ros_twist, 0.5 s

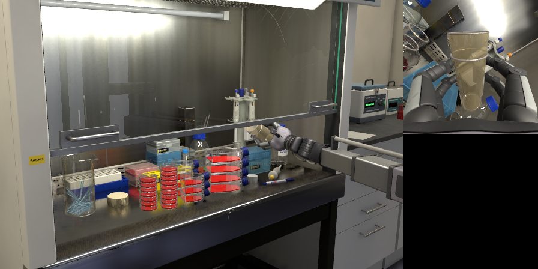R 1007 -210 978, 99 1 14, -12 -50 86, 48, tips 18 -33 146, 18 31 146, -18 30 146, -18 -32 146. Camera -147 1070 1296, 75 -63 -19, -64 -77 1

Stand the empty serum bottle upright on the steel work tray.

twist: {linear: {x: -0.135, y: -0.127, z: -0.034}, angular: {x: 0.84, y: 0.09, z: -0.11}}
gripper: {position: 0.033}
thumb: {thumb_x: 0.000, thumb_y: 0.000, thumb_z: 0.000}
index: {index_x: 0.000, index_y: 0.000, index_z: 0.000}
middle: {middle_x: 0.000, middle_y: 0.000, middle_z: 0.000}
ring: {ring_x: 0.000, ring_y: 0.000, ring_z: 0.000}
